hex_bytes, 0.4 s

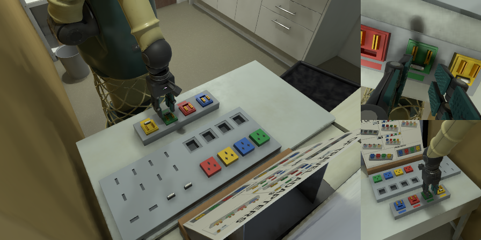R -85 616 566, -1 100 0, -85 0 -52, 37. Camera 705, -3 77 63, 100 4 0

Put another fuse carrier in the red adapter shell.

BB89EA7E5800800800AAD
